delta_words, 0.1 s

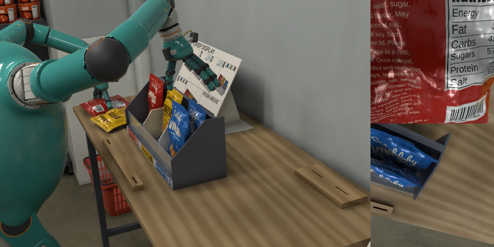R -11 415 1332, 28 96 3, 71 -19 -67, 126, tips 0 -86 139, 12 85 140, -12 85 140. L -390 697 2018, 0 100 0, 47 0 -88, 126, tips 0 87 139, 12 -85 140, -12 -86 140. Base. Camera 672, -2 36 93, 100 7 0

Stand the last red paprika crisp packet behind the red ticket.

R left 1 away 1 tipaway 0t500502501i500497502m500500500 L right 0 tipaway 0 close 1t500497502i500501501m500501501 B500500500
